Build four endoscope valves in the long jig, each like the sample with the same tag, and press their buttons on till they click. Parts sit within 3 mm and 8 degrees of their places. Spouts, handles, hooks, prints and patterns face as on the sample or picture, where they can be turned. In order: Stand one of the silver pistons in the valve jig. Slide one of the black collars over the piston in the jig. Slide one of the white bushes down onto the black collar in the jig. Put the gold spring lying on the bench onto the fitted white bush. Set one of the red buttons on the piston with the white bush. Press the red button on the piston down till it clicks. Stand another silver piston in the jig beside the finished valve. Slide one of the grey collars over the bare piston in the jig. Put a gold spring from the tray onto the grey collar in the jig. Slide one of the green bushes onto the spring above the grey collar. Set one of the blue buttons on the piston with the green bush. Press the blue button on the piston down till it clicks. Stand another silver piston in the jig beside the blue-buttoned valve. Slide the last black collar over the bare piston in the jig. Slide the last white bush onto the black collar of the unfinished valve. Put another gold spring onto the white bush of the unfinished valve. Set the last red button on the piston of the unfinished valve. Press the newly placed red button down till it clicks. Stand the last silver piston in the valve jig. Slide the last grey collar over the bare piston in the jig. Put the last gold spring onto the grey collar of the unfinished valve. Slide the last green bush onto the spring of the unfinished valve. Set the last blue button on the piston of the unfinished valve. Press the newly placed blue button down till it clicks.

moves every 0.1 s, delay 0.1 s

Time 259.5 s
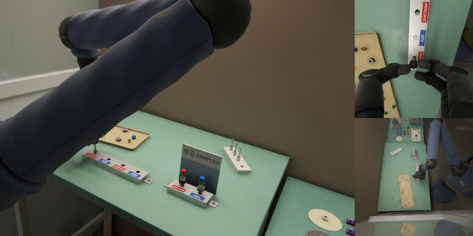C522 R441610457500600500450500413010t500482659i515516661m485512659e515501378

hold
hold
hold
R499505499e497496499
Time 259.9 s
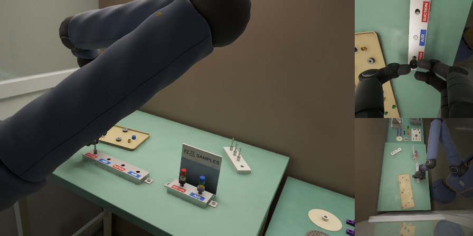C522 R441610457500600500450500413010t500482659i515516661m485512659e515500378

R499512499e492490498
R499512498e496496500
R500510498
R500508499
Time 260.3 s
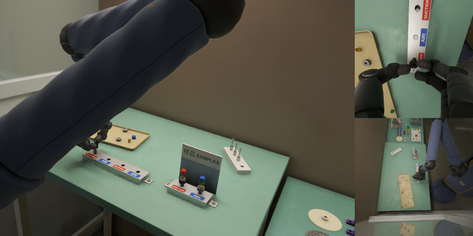C522 R441615456500600500450500413010t500482659i515516661m485512659e513498378

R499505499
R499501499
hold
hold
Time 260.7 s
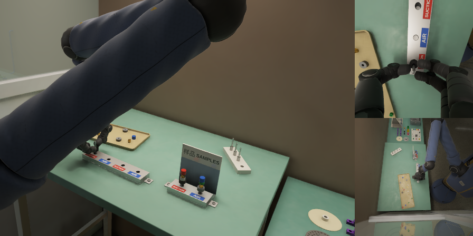C522 R441617456500600500450500413010t500482659i515516660m485512659e513499379

R499500499t500501500i500497499
Rt500500501i500499500
R499499499t500498500i500502500m500502500
R499496499t500497500i500503500m500503500
R499488499t500495499i500505500m500505500
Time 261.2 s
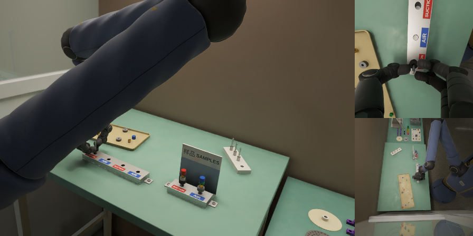C522 R441617456500600500450500413011t500481659i515517660m485513659e513498379

R500479501500502500500t500497500m500506500
R500474508500511500500m500506501
R499476517500521500500
R500487528500532500500
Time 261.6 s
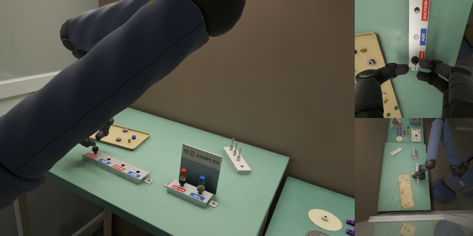C522 R441608459500600500440500420020t500477659i515521661m485519660e510494377

R501499536500541500500
R501507538500545500500
R500510537501545500500
R500512537501544500500
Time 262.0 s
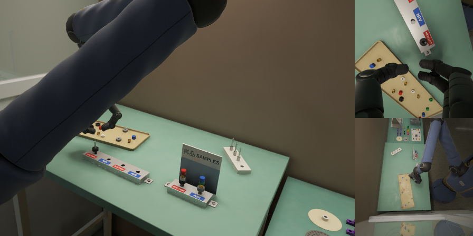C522 R441609475500600499405500470021t500477659i515521661m485521660e505495391

R500512537501544501500
R500513534501541500500
R500513529501535500500
R500513520501524500500
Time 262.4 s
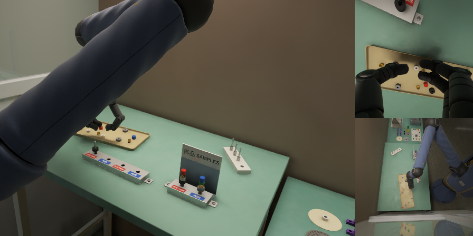C522 R441615492500600499406501533021t500477659i515521661m485521660e501499405

R500512511502514500500
R500506503502506500500
R499501499501502500500
R499498499
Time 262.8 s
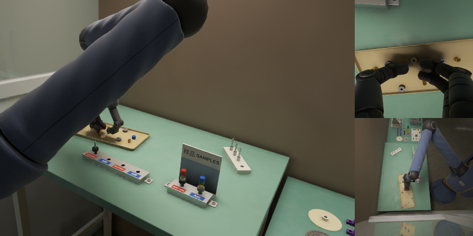C522 R441620496500600500414500551021t500477659i515521661m485521660e501501408

hold
hold
hold
R499503498
R498506497
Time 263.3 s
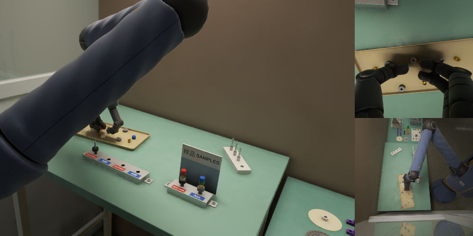C522 R441620497500600500414500551021t500477659i515521661m485521660e501502408

R498506497
R499505498
R500505499
R500506499
